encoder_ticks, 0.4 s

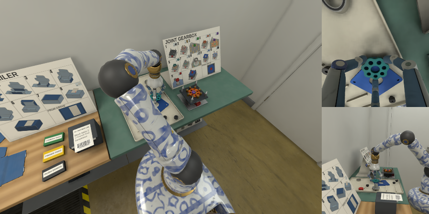R joints -33 42 -63 102 41 63 104, 505 -97 24, 0 0 -100, -86 -51 0, 62, tips 0 -31 146, 26 15 146, -49 28 146. Torso joints 446. Base. Camera 7 118 613, 54 -27 -80, -45 -89 0
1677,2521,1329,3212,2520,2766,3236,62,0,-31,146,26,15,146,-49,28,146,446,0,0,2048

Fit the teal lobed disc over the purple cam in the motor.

1667,2499,1303,3197,2496,2798,3263,47,0,-26,145,19,11,144,-41,24,146,446,0,0,2048
